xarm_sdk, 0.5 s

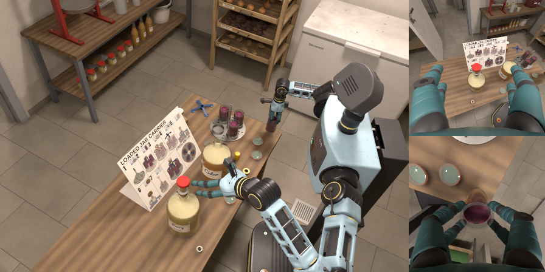R 216 -469 888, 0 0 -100, 0 -100 0, 38, tips 20 -26 130, 19 28 131, -19 28 131, -19 -28 130. L 470 240 1306, 63 -53 -57, -64 -77 0, 112, tips 19 66 131, 19 -66 131, -19 -66 131, -19 66 131. Base. Camera 444 841 2198, 7 -65 -76, -99 -15 4
right.set_servo_cartesian([215.5, -468.6, 887.5, 179.9, -0.2, 0.2])
right.set_gripper_position(289)
right.move_thumb(19.7, -26.4, 129.8)
right.move_index(18.6, 27.8, 130.7)
right.move_middle(-18.6, 27.8, 130.6)
right.move_ring(-18.6, -27.6, 130.4)
left.set_servo_cartesian([470.4, 240.2, 1305.7, -179.6, -55.1, -40.4])
left.set_gripper_position(850)
left.move_thumb(18.6, 66.1, 131.0)
left.move_index(18.6, -66.1, 131.0)
left.move_middle(-18.6, -66.1, 131.0)
left.move_ring(-18.6, 66.1, 131.0)
base.move(0.0, 0.0, 0.0)

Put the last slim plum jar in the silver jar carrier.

right.set_servo_cartesian([279.4, -436.8, 974.1, 179.9, -0.2, -7.5])
right.set_gripper_position(177)
right.move_thumb(18.7, -1.4, 120.7)
right.move_index(18.6, -11.1, 112.0)
right.move_middle(-18.6, -11.5, 111.9)
right.move_ring(-18.6, 10.8, 112.0)
left.set_servo_cartesian([470.1, 240.8, 1305.6, -179.7, -55.1, -40.3])
left.move_index(18.6, -66.2, 131.0)
base.move(0.2, 0.1, 0.0)
